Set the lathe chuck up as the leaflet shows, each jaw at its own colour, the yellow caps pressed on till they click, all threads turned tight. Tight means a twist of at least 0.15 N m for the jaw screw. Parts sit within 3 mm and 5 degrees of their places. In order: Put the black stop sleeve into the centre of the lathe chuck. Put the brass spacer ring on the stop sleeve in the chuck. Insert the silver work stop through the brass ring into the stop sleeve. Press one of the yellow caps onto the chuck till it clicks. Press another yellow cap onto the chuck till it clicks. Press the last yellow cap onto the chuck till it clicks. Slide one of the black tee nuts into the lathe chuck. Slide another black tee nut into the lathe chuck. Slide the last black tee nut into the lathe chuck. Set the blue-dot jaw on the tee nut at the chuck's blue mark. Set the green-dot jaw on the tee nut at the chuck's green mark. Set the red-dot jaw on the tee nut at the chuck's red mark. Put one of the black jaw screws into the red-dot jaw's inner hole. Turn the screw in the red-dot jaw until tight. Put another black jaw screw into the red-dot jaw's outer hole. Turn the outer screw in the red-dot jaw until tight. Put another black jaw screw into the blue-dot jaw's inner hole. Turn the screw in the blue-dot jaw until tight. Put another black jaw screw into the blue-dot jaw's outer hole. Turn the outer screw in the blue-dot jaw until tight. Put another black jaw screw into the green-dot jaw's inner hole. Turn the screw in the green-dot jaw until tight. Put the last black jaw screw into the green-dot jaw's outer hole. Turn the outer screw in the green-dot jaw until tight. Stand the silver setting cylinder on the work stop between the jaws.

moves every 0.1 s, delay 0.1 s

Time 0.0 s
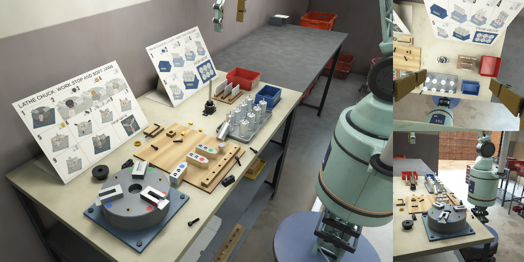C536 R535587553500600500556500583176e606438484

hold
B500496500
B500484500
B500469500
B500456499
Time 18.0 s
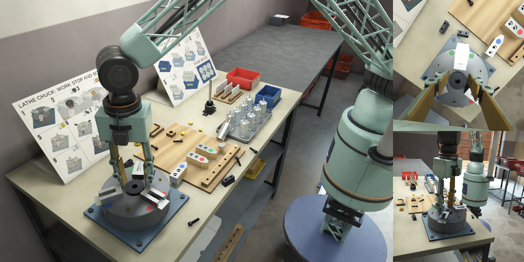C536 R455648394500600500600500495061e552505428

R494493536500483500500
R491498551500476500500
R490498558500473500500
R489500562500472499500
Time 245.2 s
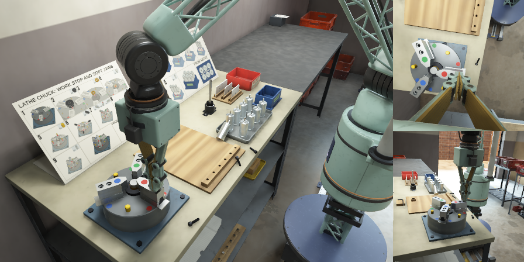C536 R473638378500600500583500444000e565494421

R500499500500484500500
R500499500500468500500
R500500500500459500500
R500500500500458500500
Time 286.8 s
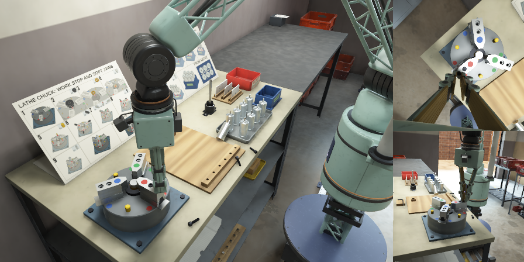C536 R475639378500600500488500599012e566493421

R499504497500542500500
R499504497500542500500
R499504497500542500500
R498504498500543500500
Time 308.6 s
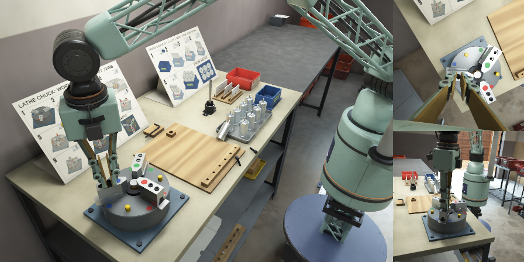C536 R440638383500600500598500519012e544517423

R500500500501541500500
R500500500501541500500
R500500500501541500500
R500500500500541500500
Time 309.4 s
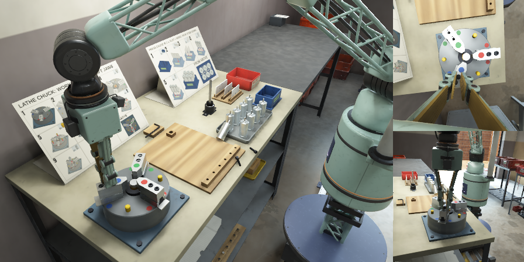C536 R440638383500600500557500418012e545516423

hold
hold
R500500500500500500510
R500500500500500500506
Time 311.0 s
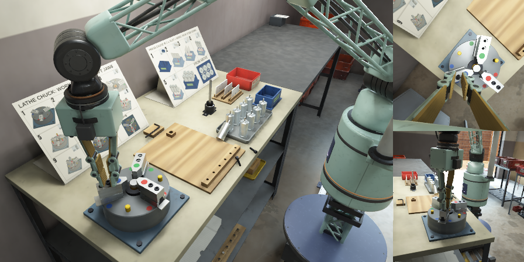C536 R440638383500600500599500514018e545516423

R500500500500458500500
R500500500500458500500
R500500500500458499500
R500500500500458499500
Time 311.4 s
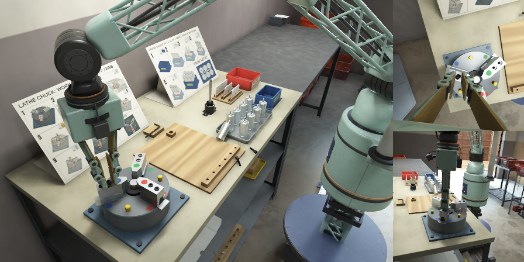C536 R440638383500600500573500569018e545516423

R500500500500458500500
R500500500500458500500
R500500500500458500500
R500501500500458500500
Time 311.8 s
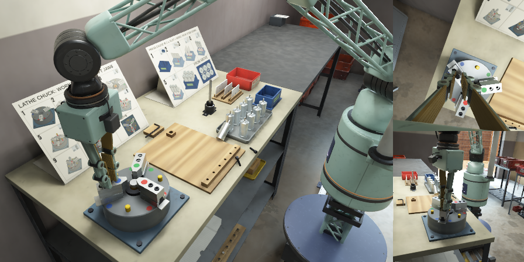C536 R440638383500600500520499598018e545517423

R501500500500458500500
R500499500500458500500
R500500500500458500500
R500500500500458499500
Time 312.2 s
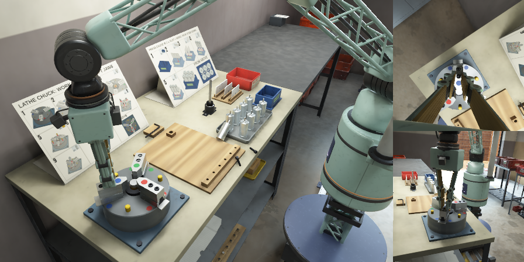C536 R440638383500600500459500591018e545516423

R500500500500458499500
R499500500500458500500
R500500500499458500500
R500500500499458500500
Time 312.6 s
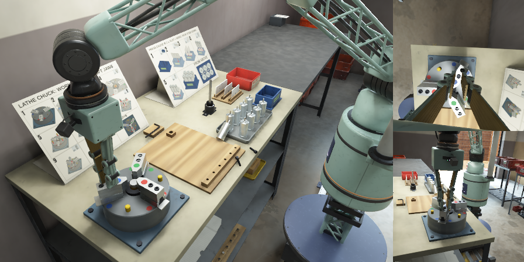C536 R440638383500600500414500551018e544517423

R500500500500459500500
R500500500500458500500
R500500500500458500500
R500500500500458500500
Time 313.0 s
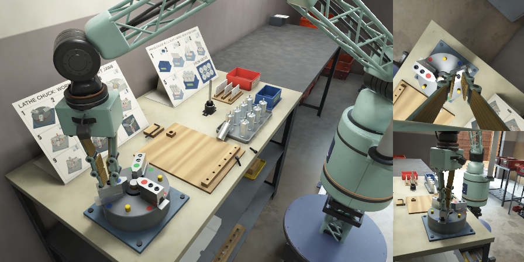C536 R440638383500600500400500492018e544517423

R500500500500458500500
R500500500500458500500
R500500500500458500500
R500500500500458500500
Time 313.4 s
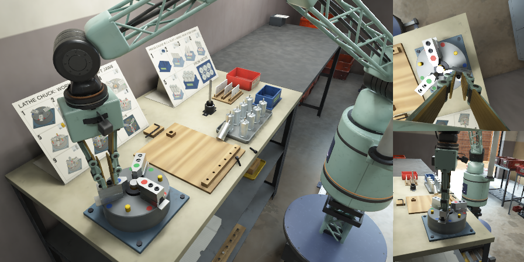C536 R440638383500600500424501436018e544517423

R500500500500458500500
R500500500500458500500
R500500500499458500500
R500500500499458500500
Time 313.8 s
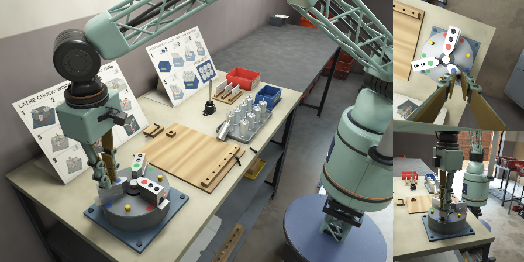C536 R440638383500600500475501403018e545516423

R500500500500466500500
R501500500500482500500
R500500500
hold
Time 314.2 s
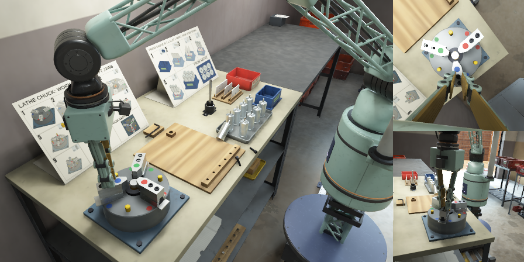C536 R440638383500600500515500401018e545516423

R500500500500501500482
hold
R500500500
hold
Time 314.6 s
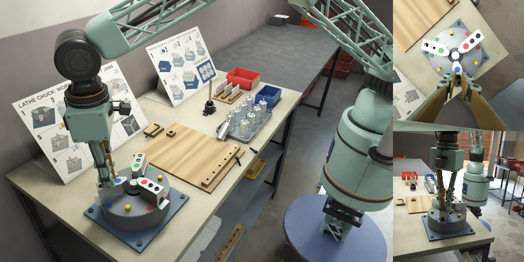C536 R440638383500600500514500401013e545516423

hold
hold
R500500500500502500500
R500500500500515500500
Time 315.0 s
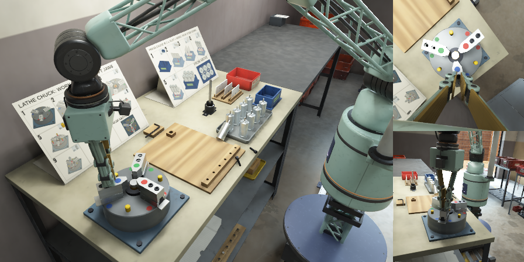C536 R440638383500600500513500401010e545516423

R500500500500531500500
R500500500500541500500
R500500500500542500500
R500500500500542500500
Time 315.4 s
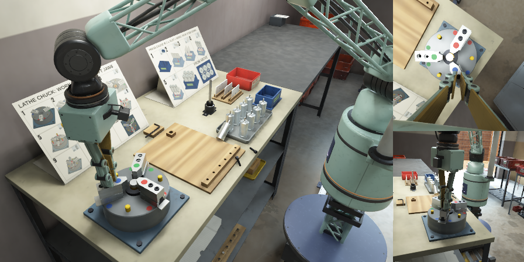C536 R440638383500600500468500405010e545516423

R500500500500542500500
R500500500500542500500
R500500500501542500500
R500500500501542500500
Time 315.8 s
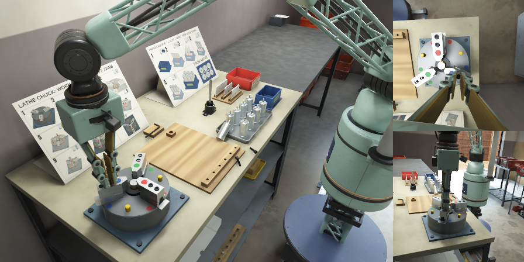C536 R440638383500600500419500441010e544516423

R500500500500542500500
R500500500500542500500
R500500500500542500500
R500500500500541500500
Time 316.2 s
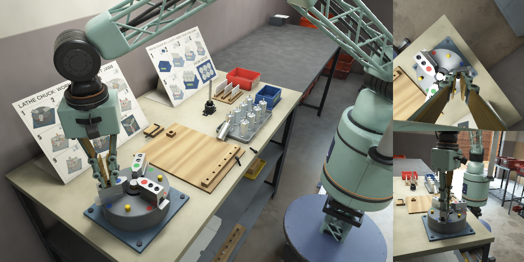C536 R440639383500600500400500499010e544517423

R500500500500542500500
R500500500500542500500
R500500500501542500500
R500500500501542500500
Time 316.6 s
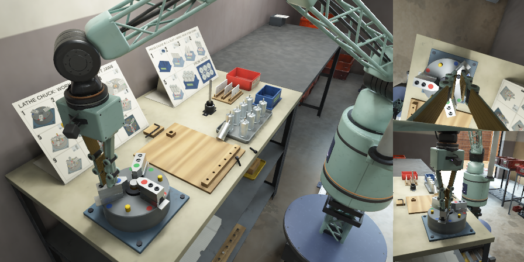C536 R440639383500600500413500550010e544517423

R500500500500542500500
R500500501500542500500
R501499500500542500500
R501499500500542500500
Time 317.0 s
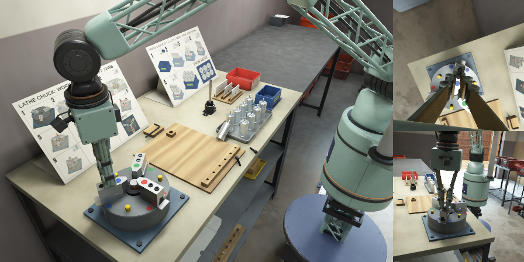C536 R440639383500600500465500594010e545516423

R501499500500542500500
R500500500500542500500
R500499500500542499500
R500499500500542499500
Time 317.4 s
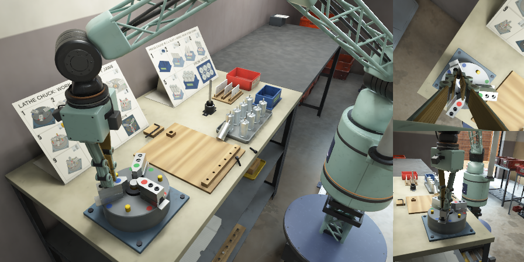C536 R440639383500600500519500598010e545516423

R500500500500542500500
R501500500500542500500
R501499500500542500500
R500499500500542500500
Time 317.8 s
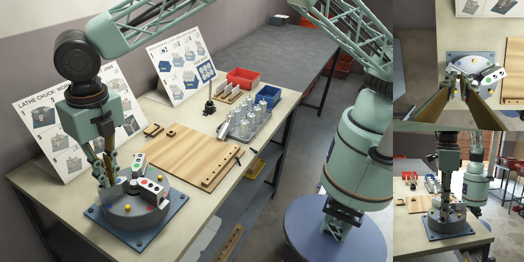C536 R440639383500600500577500563010e545516423

R500499500501541500500
R500500500501542500500
R500499500500542500500
R500499500500542500500
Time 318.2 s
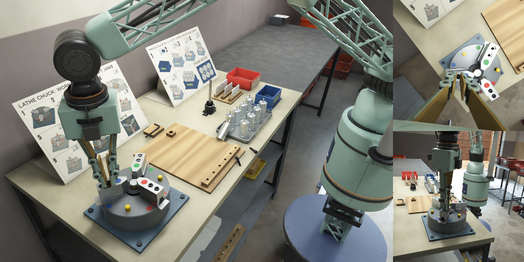C536 R440639383500600501600500507010e545517423

R500499500500542500500
R500499500500542500500
R500499500500542500500
R500499500500542500500
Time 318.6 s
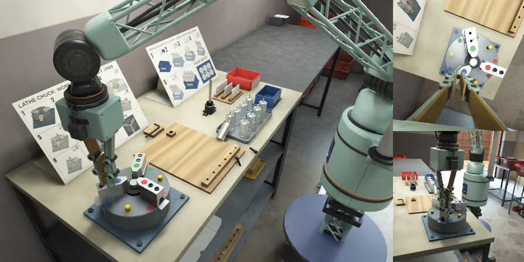C536 R440639383500600500586500448010e544517423

R500499500500538500500
R500499500500523500500
R500499500500508500500
hold
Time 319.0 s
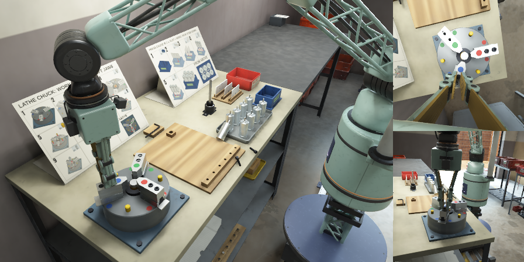C536 R440639383501600500556500417010e544517423

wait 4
R500498500
hold
hold
R500498500500500500510
R500498500500500500507
hold
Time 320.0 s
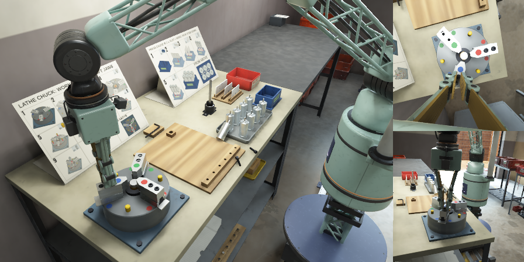C536 R440639383500600500556500417011e544517423

hold
hold
hold
R500500500500496500500
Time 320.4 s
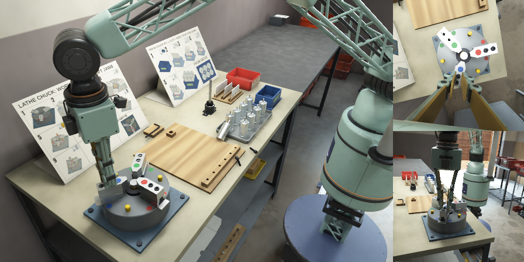C536 R440638383500600500556500417018e544517423

R500500500500481500500
R500500500500466500500
R500501500500459500500
R500501500500458500500
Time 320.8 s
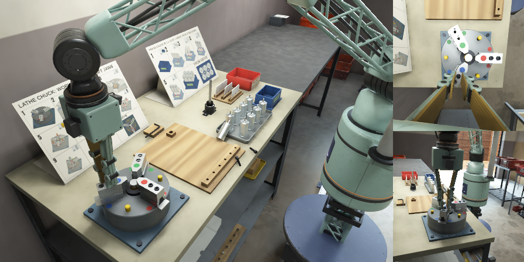C536 R440638383500600500580500439018e544517423

R500500500500458500500
R501499500500458500500
R500500500500458500500
R500500500500458500500
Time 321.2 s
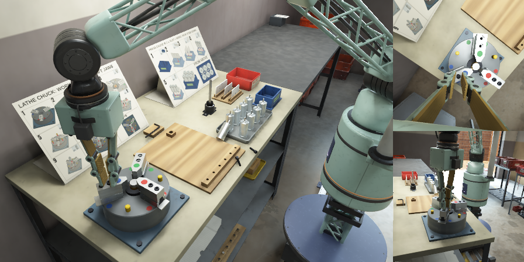C536 R440638383500600500600500504018e545516423

R500500500500458500500
R501500500500458500500
R500500500500458500500
R500500500500458500500
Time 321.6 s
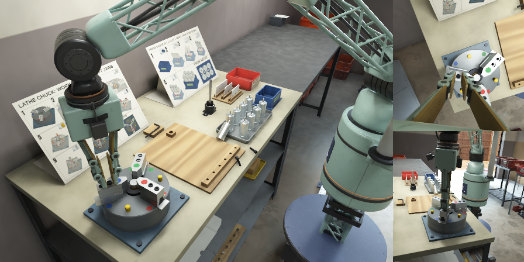C536 R440638383500600500579500562018e545516423

R500500500500458499500
R500500500500458499500
R499501500500458500500
R500500500500458500500
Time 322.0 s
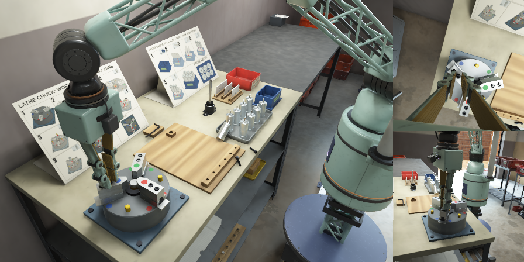C536 R440638383500600500529500596018e544517423

R500500500500458500500
R500500500500459500500
R500499500500458500500
R500500500500458500500
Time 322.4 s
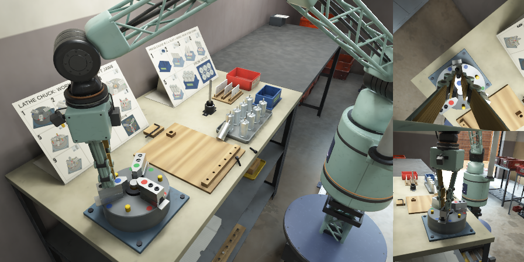C536 R440638383500600500468500595018e545516423

R500500500500458500500
R500500500500458500500
R500500500500458500500
R500500500500459499500
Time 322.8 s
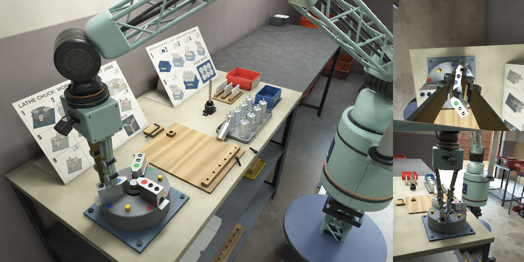C536 R440638383500600500424500565018e545516423

R500500500500458499500
R500500500500458500500
R500500500499458500500
R500500500499458500500
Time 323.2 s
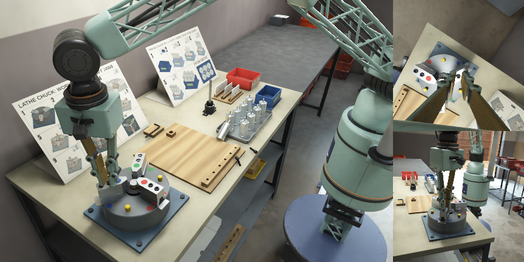C536 R440638383500600500400500501018e544517423

R500500500500458500500
R500500500500458500500
R500500500500458500500
R500500501500458500500
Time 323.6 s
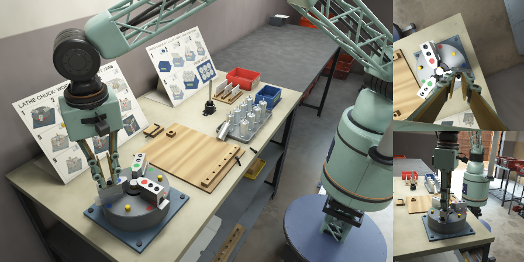C536 R440638383500600500418500443018e544517423

R501500500500458500500
R500500500500458500500
R500500500500458500500
R500500500500459500500
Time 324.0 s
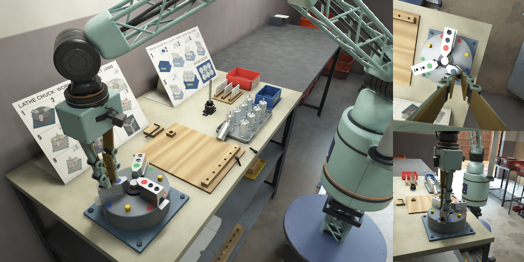C536 R440638383500600501466501406018e545516423

R500499500499458500500
R500501500500464500500
R500501500500480500500
hold
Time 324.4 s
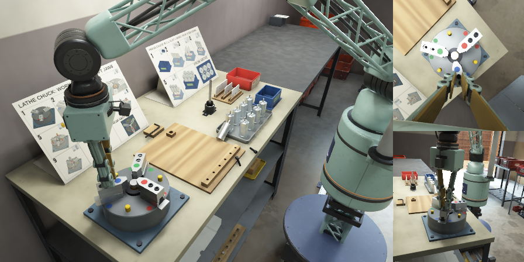C536 R440638383500600500514500401018e545516423

hold
hold
R500500500500500500482
hold
hold
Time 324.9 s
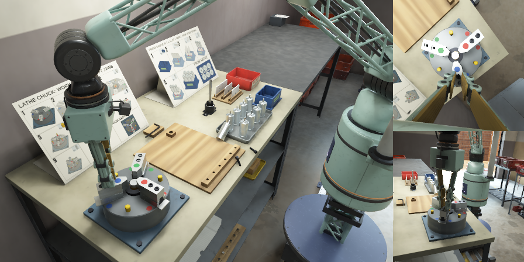C536 R440638383500600500514500401017e545516423

hold
R500500500500502500500
R500500500500514500500
R500500500500530500500
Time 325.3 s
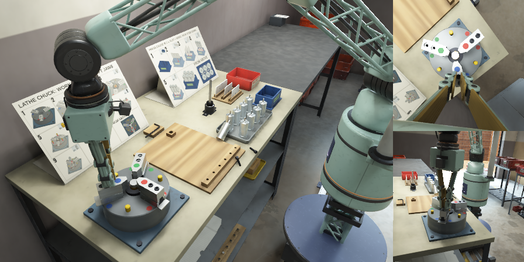C536 R440638383500600500511500401012e545516423

R500500500500540500500
R500500500500542500500
R500500500500542500500
R500500500500542500500
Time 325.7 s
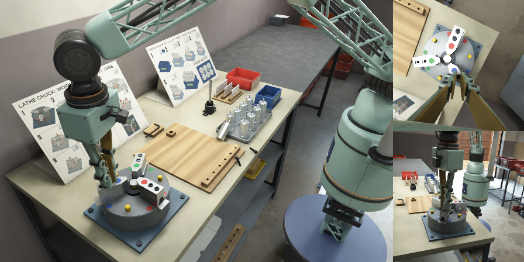C536 R440638383500600500456500410012e544517423

R500500500500542500500
R500500500500542500500
R500500500500542500500
R500500500500542500500
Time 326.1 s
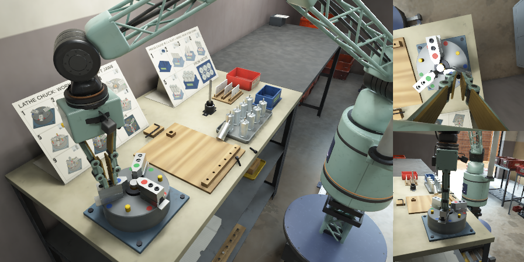C536 R440638383500600500412500453012e544517423

R500500501501542500500
R500500501501542500500
R500500500500542500500
R500500500500542500500
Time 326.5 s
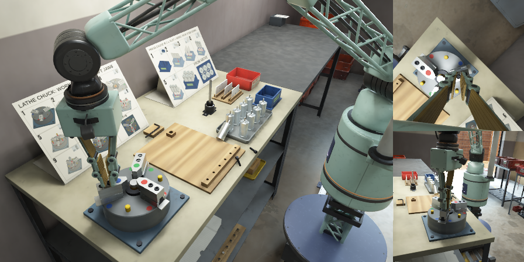C536 R440638383500600500401500512012e544517423

R500500500500542500500
R500500500500542500500
R500500500500542500500
R500500500500542500500
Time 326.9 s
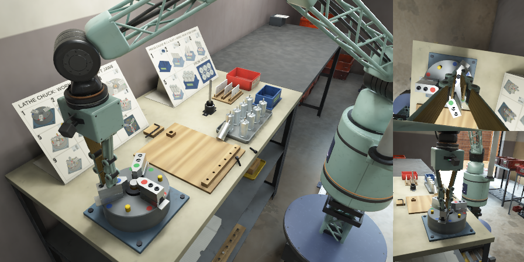C536 R440638383500600500426500568012e544516423

R500500500501542500500
R500499500501542500500
R500499500500542500500
R500500500500542500500
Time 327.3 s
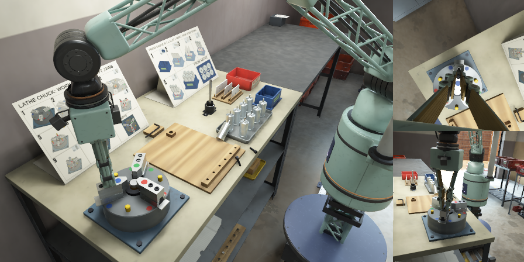C536 R440638383500600500479500598012e544517423

R500500500500541500500
R500500500500541500500
R501499500500542500500
R501499500500542500500
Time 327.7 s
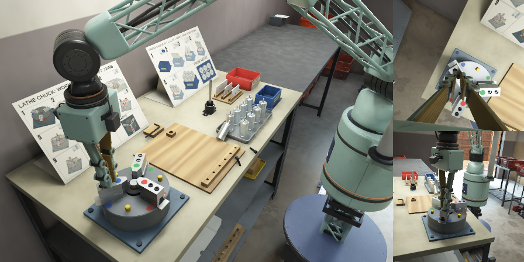C536 R440639383500600500539500592012e545516423

R500499500500542500500
R500500500500542500500
R500499500500542500500
R500499500500542500500
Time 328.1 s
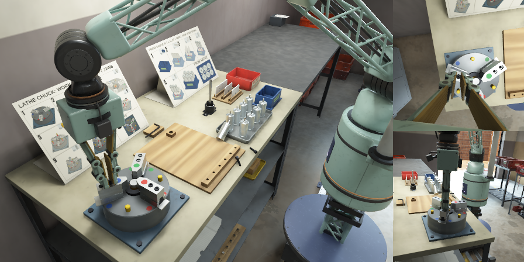C536 R440639383500600500585500552012e545516423

R500499500500542500500
R500499500500542499500
R500499500500542499500
R500499500500542500500
